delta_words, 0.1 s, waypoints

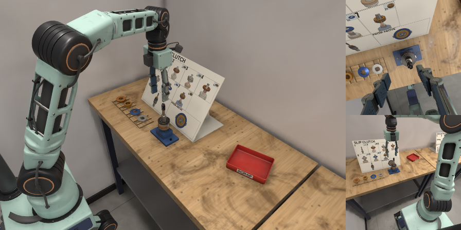R -54 501 792, 0 100 0, 61 0 -79, 62. Base. Camera 722, 0 61 79, 100 0 0

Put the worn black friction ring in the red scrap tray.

R right 10 down 80 near 10 tipaway 0 B500500500
